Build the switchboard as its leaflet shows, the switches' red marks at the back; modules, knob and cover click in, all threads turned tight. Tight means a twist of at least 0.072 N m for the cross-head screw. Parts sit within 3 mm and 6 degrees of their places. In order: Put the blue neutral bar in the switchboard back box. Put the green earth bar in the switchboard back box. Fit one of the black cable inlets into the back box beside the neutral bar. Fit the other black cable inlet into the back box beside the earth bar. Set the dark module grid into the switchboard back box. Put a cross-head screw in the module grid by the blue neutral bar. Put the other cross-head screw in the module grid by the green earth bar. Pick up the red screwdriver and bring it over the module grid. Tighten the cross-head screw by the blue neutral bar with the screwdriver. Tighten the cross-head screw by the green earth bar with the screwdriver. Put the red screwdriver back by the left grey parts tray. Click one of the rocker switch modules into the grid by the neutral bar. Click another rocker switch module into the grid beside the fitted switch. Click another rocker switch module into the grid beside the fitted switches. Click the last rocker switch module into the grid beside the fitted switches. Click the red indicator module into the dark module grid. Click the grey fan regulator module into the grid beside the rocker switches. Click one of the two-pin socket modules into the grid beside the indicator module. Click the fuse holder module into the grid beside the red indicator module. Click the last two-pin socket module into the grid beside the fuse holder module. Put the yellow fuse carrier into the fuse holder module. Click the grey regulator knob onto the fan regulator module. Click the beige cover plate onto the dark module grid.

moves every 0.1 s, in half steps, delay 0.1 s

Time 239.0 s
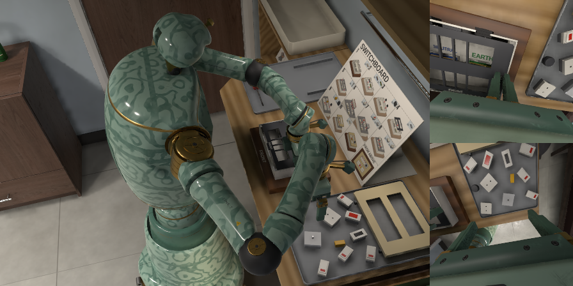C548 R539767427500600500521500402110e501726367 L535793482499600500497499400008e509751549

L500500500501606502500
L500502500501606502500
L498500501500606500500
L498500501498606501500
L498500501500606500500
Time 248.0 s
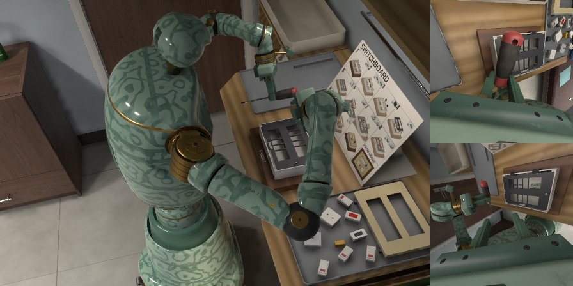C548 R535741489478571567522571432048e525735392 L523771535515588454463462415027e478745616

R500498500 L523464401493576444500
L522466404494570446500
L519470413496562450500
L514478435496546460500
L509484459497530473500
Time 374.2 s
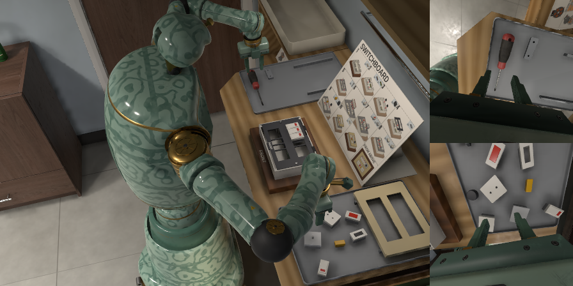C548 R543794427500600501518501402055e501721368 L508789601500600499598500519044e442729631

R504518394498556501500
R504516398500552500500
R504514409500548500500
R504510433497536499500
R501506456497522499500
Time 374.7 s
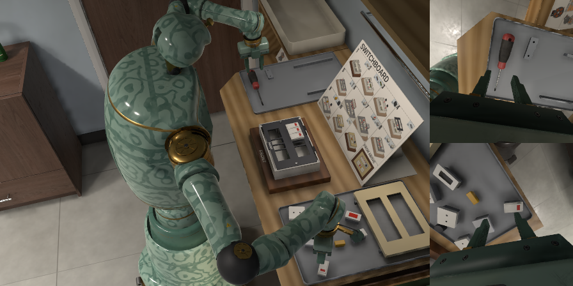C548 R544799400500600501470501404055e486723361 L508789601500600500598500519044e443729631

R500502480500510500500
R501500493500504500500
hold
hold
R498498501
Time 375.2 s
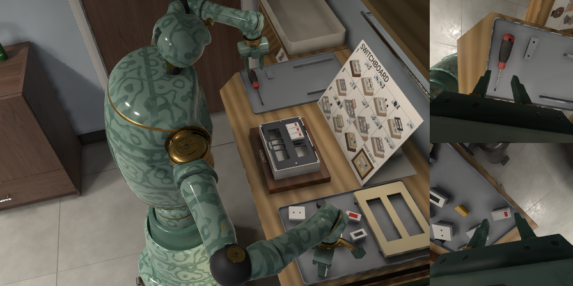C548 R544799396500600500464500407055e485723360 L508789601500600500598500519044e443729631

hold
R500504500
R500514500500498500500
R500524500
R500532500499498498500
R499530498
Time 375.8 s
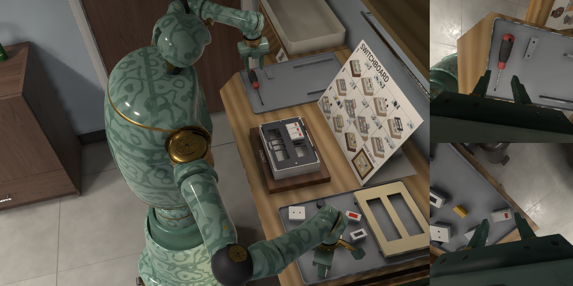C548 R544803396500600500465500406055e486724361 L508789601500600500598500519044e443729631

R499520498
R500510500500500500500
R500504500
hold
hold
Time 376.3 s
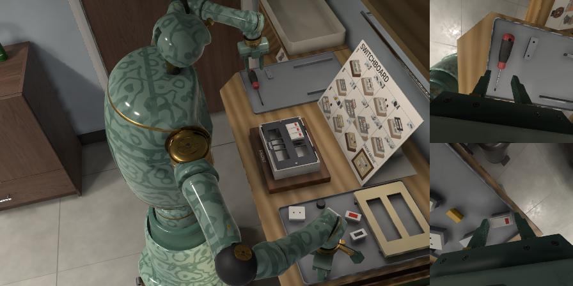C548 R544807396500600500465500406055e487724361 L508789601500600500598500519044e443729631

hold
R500498500500500500460
R500498500500500500460
R500500500500500500490
R498500501500500500490
R498498501500500500490
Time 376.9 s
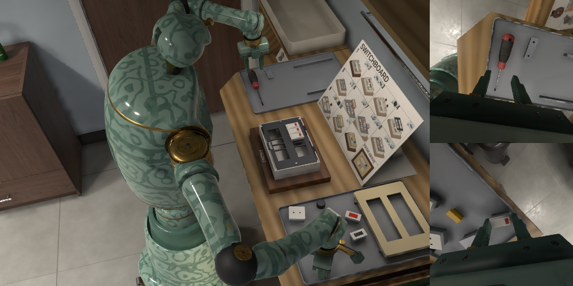C548 R544807396500600500465500406044e487724361 L508789601500600500598500519044e443729631

hold
hold
R500500500
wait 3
R499488498
R500474500
R499456503
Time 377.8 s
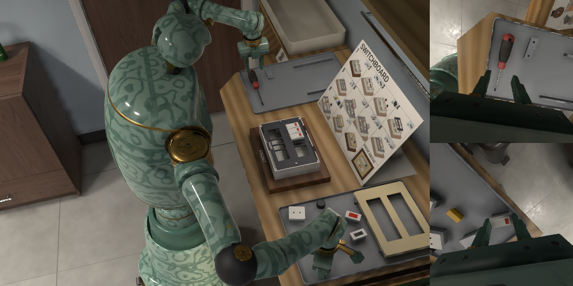C548 R544805396500600500465500406044e486724361 L508789601500600500598500519044e443729631

R498444510501496502500
R497444529501484502500
R498452551500470500500
R496466578500456500500
R495474600501446502500e560486522
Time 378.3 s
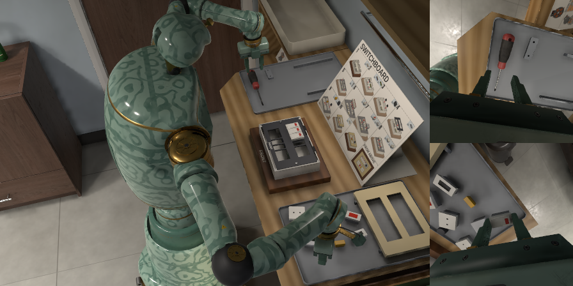C548 R544792404501600500480500402044e489722362 L508789601500600500598500519044e443729631

R495480609501440502500e573480534
R495480609500438500500
R493482610500440500500
R493480610500440500500
R495480609502440499500
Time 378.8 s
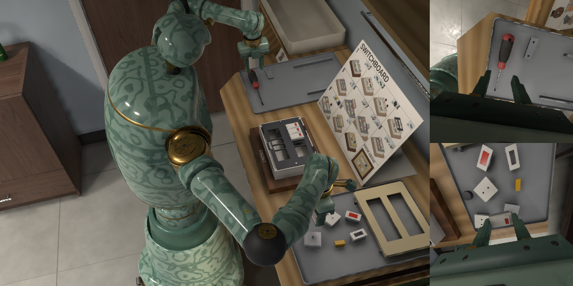C548 R543787433500600499535499406044e510718374 L508789601500600500598500519044e443729631

R495480609503438501500
R495482609501438502500
R495484609500440500500
R495486611502440499500e560484594
R493490610502440499500e553492597
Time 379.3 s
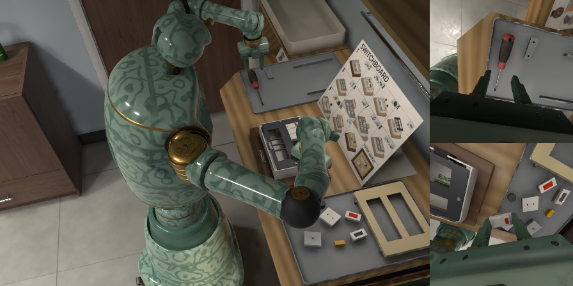C548 R542783463500600499580500440044e529714396 L508789601500600500598500519044e443729631

R495494611502440499500
R495498611502438499500
R495498611502438499500
R496500606502442499500
R498506590502452499500
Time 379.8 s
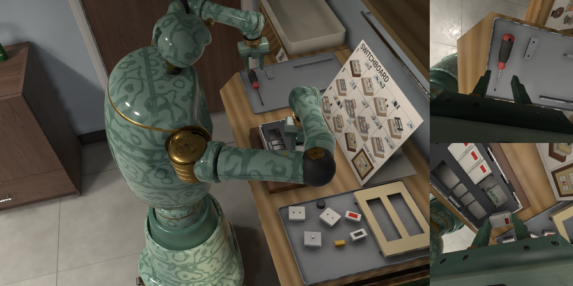C548 R540782492500600499600500493044e539716424 L508789601500600500598500519044e443729631

R497512569502462499500
R500514539502476499500
R500514515
R501508502502498499500
hold
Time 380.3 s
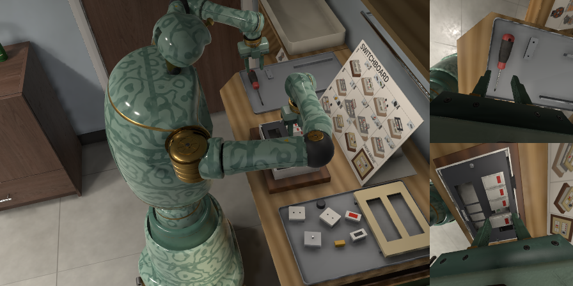C548 R540785505500600500599500517044e539720433 L508789601500600500598500519044e443729631

hold
hold
R503508501
R503516501498502501500
R501516502
R500510500
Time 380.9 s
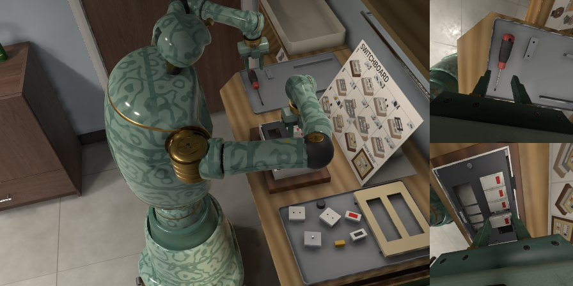C548 R540787505500600499599501517044e540722434 L508789601500600500598500519044e443729631

R499508498
R499508498
R500506500
R500506500
hold
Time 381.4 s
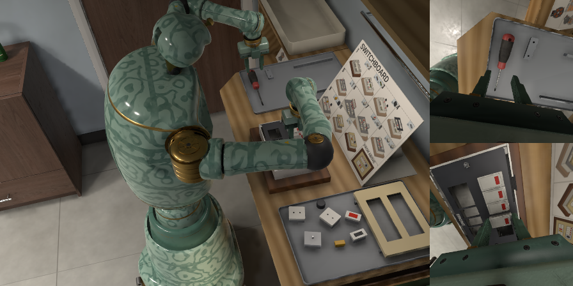C548 R540789505499600499599501517044e539723434 L508789601500600500598500519044e443729631

hold
hold
R499508498
R497514499
R497520499
R499520498
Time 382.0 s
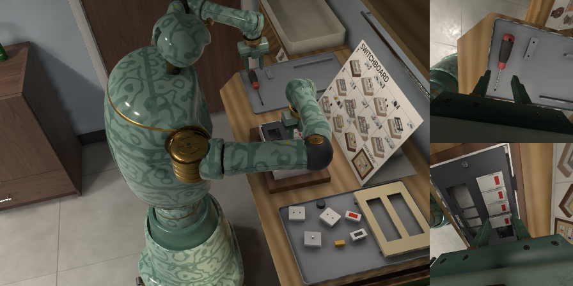C548 R540791505500600499599500517044e539725434 L508789601500600500598500519044e443729631

R499518498
R499520498
R499520498
hold
R499506498
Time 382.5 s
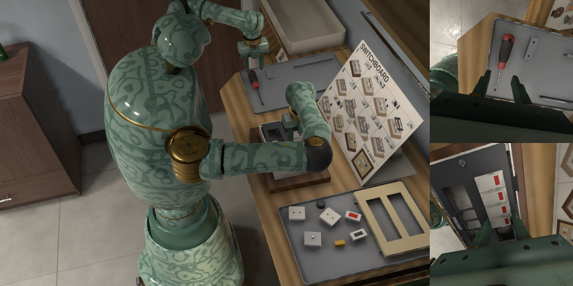C548 R540793505500600500599500517044e539726434 L508789601500600500598500519044e443729631

R499498498
R499496498
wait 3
R499498498500500500500
hold
hold
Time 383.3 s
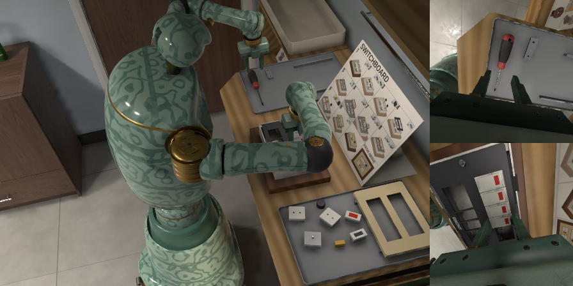C548 R540793505500600500599500517044e539726434 L508789601500600500598500519044e443729631

hold
R499498498500500500510
R499498498500500500507
hold
R498500501
hold
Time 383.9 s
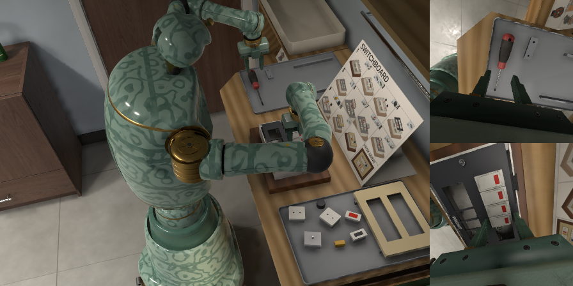C548 R540793505500600500599500517051e539725434 L508789601500600500598500519044e443729631

hold
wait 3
R500488500
R499476498
R501464493499498498500
R504458485499494498500
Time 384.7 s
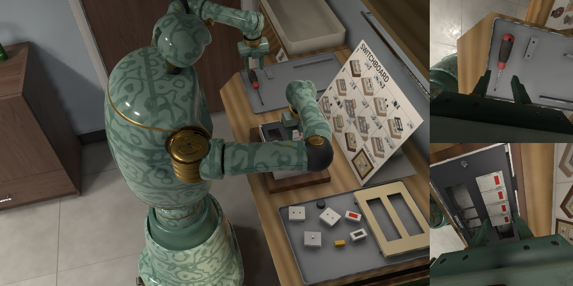C548 R540790505500600500599500517051e539722433 L508789601500600500598500519044e443729631

R516464467500486500500
R526478445500478500500
R536494426500470500500
R542504415500464500500
R546510409498462501500
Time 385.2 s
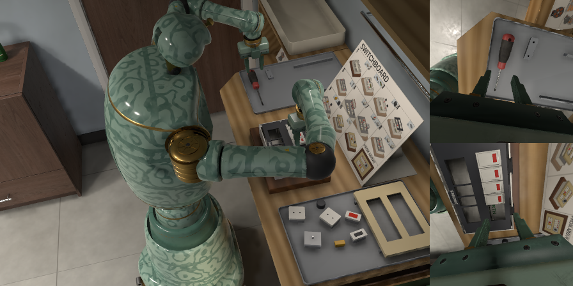C548 R547784492500600500593500536051e538722418 L508789601500600500598500519044e443729631

R545512407498462501500
R544514409500462500500
R544518409500464500500
R544524409497464499500
R544528409497464499500
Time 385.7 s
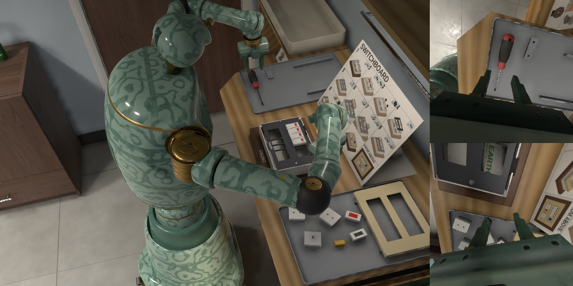C548 R559788467500600500576500565051e530728399 L508789601500600500598500519044e442729631

R543530412500462500500
R543530412500464500500
R541528417499466498500
R536524426499468498500
R526518445500476500500
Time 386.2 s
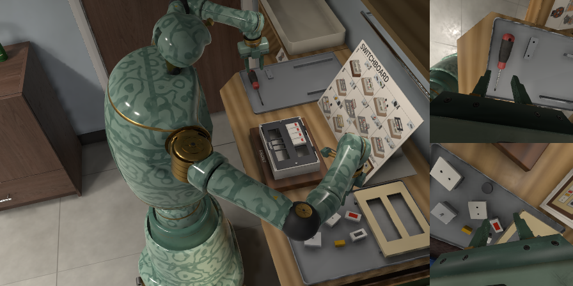C548 R570796444500600500550500586051e523734389 L508789601500600500598500519044e443729631

R517512464499486498500
R508504483499494498500
hold
hold
hold
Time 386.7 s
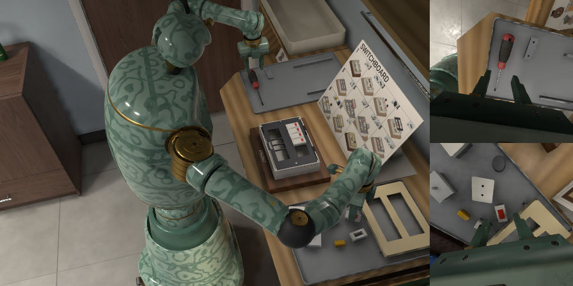C548 R573798437500600500542500591051e522735387 L508789601500600500598500519044e443729631

R498500501500500500485
hold
hold
hold
R500504500
R500516500
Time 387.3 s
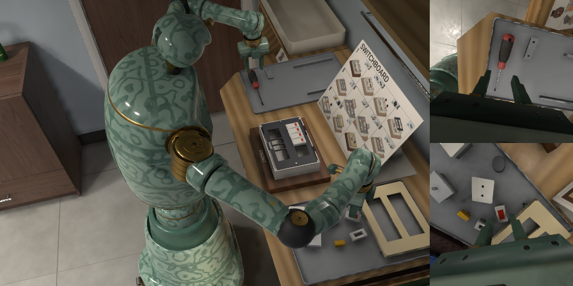C548 R573799437500600500542500591036e522735387 L508789601500600500598500519044e443729631

R500528500
R500534500
R498532501
R497522499
R497512499
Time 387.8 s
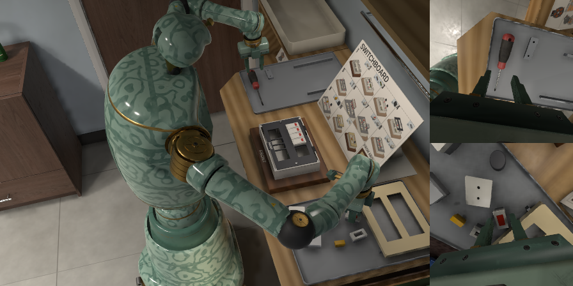C548 R573806437500600500542500591036e522738388 L508789601500600500598500519044e443729631

hold
R500500500
hold
hold
R500498500500500500464
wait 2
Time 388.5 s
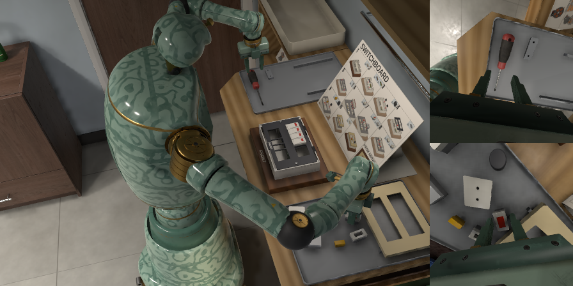C548 R573807437500600500542500591023e522739389 L508789601500600500598500519044e443729631

hold
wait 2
R499488498
R497474499
R496454502
R493440509
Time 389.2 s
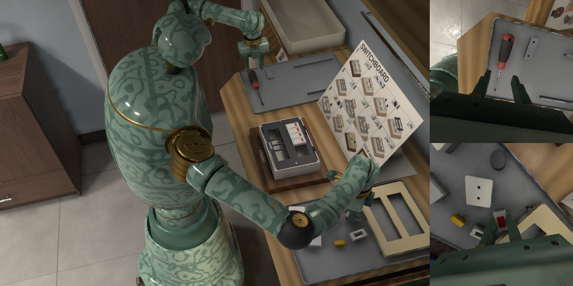C548 R573803437500600500542500591023e522736387 L508789601500600500598500519044e443729631

R481438526500494500500
R467446545500488500500
R452454566500484500500
R440462583501480502500
R435466587501478502500
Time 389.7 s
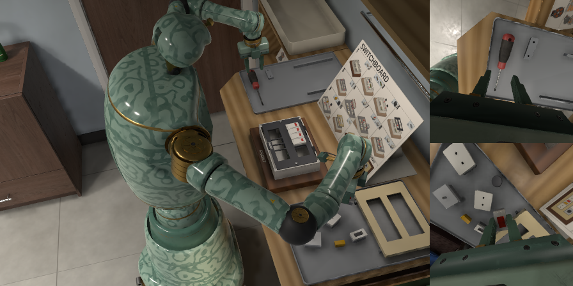C548 R565789449501600500533500594023e525731390 L508789601500600500598500519044e443729631

R436468589501478502500
R434472589501478502500
R432478590498478501500
R433488592500478500500
R433496592501478502500
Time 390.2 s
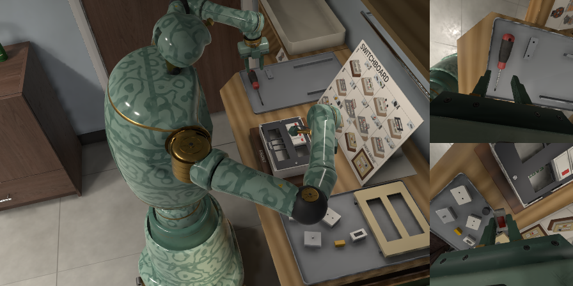C548 R548782473501600499513501599023e533728404 L508789601500600500598500519044e443729631

R433498592501478502500
R433498592500476500500
R432500590502476499500
R433500588503478501500
R443506575501482502500
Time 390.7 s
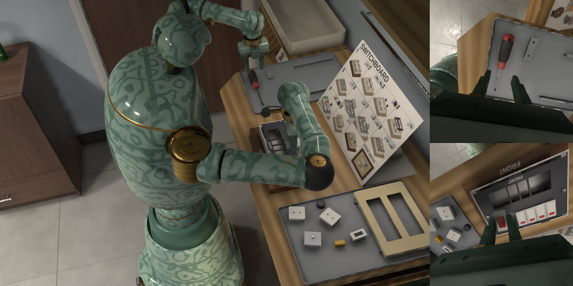C548 R530782497500600500492501600023e539727429 L508789601500600500598500519044e443729631

R457512558500486500500
R476514534502492499500
R488512514
R497508503
hold
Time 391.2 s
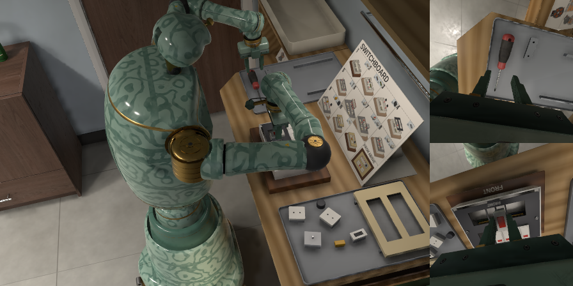C548 R522785508500600500484500599023e539729438 L508789601500600500598500519044e443729631

hold
hold
R499508498500498500500
R499516498
R499516498
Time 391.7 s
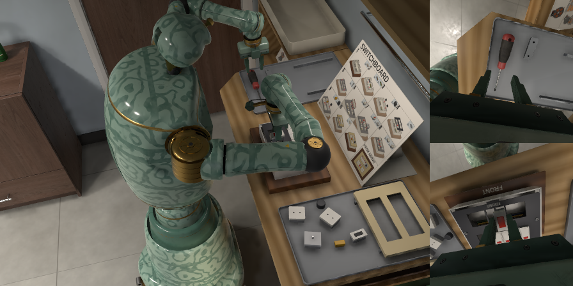C548 R522787508500600500483500598023e539731438 L508789601500600500598500519044e443729631

R499510498
R499506498
R500506500
R500508500
R497508499
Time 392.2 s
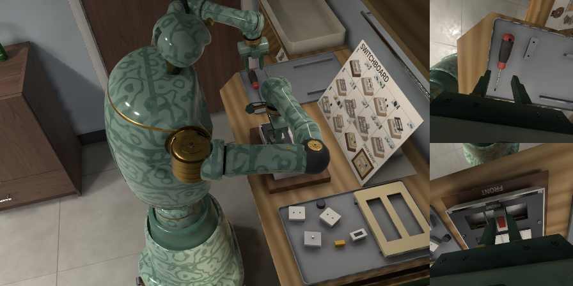C548 R522790508500600500483500598023e539733438 L508789601500600500598500519044e443729631

hold
hold
R499510498
R499518498501498502500
R499522498
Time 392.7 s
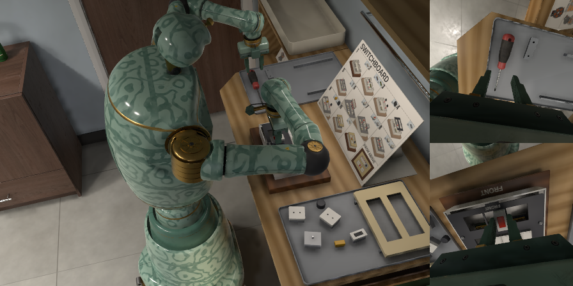C548 R522792508500600500482500598023e538735438 L508789601500600500598500519044e443729631

R499520498
R499522498
R499522498
R499518498
hold
R499510498
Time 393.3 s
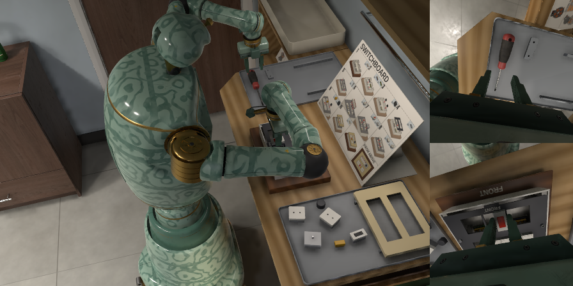C548 R522793508500600501482499598023e538736438 L508789601500600500598500519044e443729631

R499502498
hold
hold
R499498498
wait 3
R499500498500500500528
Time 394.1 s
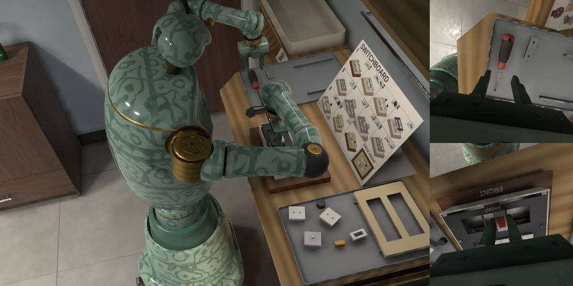C548 R522793508500600501482499598023e538736438 L508789601500600500598500519044e443729631

hold
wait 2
R498498501
hold
hold
R500490500
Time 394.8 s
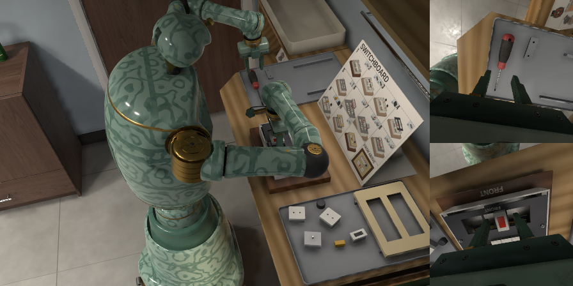C548 R522793508500600501482499598051e538736438 L508789601500600500598500519044e443729631

R499480498
R501466493498502501500
R504456483
R507464460500504500500
R512480436500506500500
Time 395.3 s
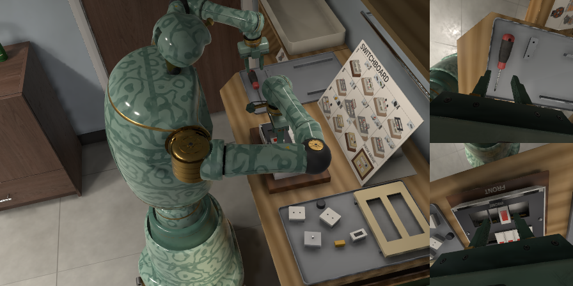C548 R523785504500600500484500599051e539729433 L508789601500600499598500519044e443729631

R517496414500510500500 L499498498
R521506402500510500500
R520512395498510501500
R520512395498510501500
R520514395498512501500
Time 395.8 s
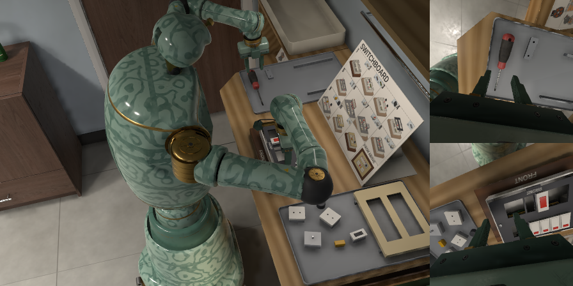C548 R528786479500600500492500600051e534729407 L508789601500600499598500519044e442729631

R520516395498512501500
R519520398498510501500
R519522398500510500500
R519524398500510500500
R521524397497510499500
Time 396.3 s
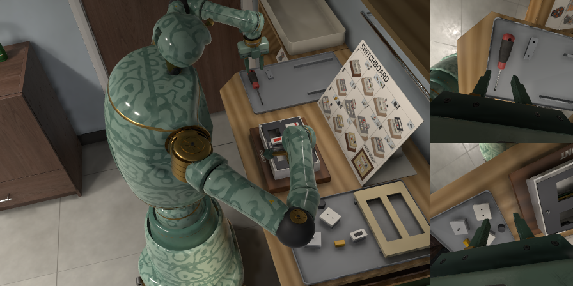C548 R534791451500600501503499600051e517731381 L508789601500600499598500519044e443729631

R521524397497510499500
R522524399500510500500
R520522404500510500500
R517518412499510498500
R513514434497508499500
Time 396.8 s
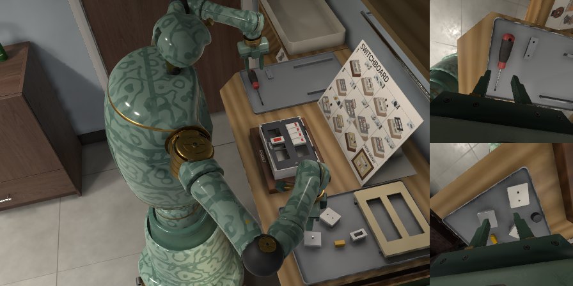C548 R539797425500600500512500599051e499729367 L508789601500600500598500519044e442729631

R508508457
R505504481500502500500
hold
hold
hold
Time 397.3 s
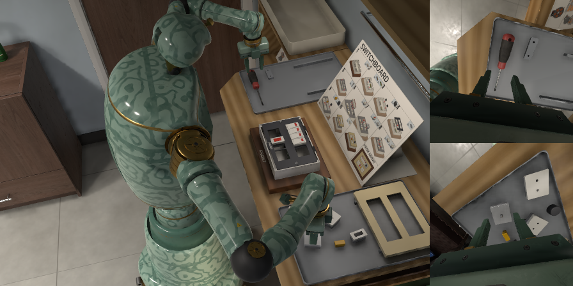C548 R540799420500600500514500599051e496728365 L508789601500600500598500519044e443729631

hold
R500510500500500500504
R500520500
R497530499502500499500
R497532499
R499526498
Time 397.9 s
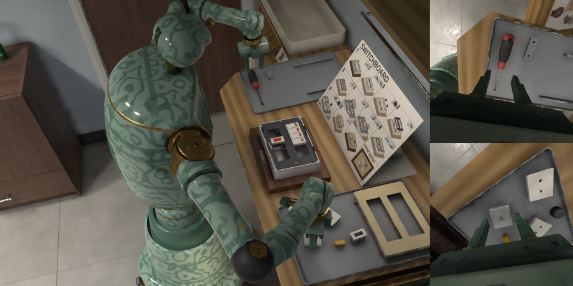C548 R540805420500600501514499599055e496730365 L508789601500600500598500519044e443729631

R500518500
hold
R500502500
R500500500
hold
R498500501500500500460
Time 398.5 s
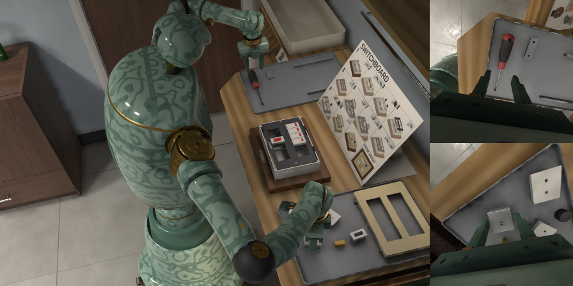C548 R540807420500600501514499599055e497731366 L508789601500600500598500519044e443729631

R498498501500500500460
R500498500500500500460
R500498500500500500490
R500500500500500500490
R499500498500500500490
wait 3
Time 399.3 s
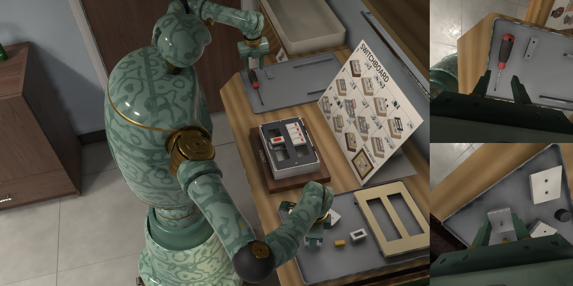C548 R540807420500600501514499599044e497731366 L508789601500600500598500519044e443729631

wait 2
R500488500
R500476500
R498460501
R498448505498502501500
R501442522498510501500
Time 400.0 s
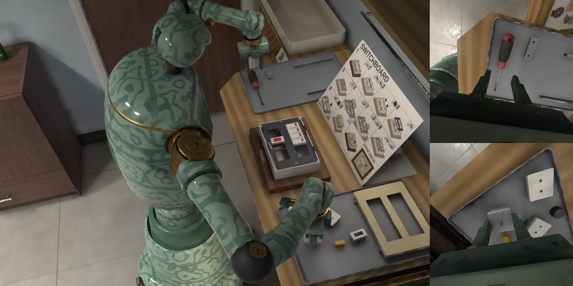C548 R540799420500600500514500599044e496728365 L508789601500600500598500519044e443729631

R500448541498520501500
R501458567500530500500
R500468587500540500500
R501474598500546500500
R501474600500548500500
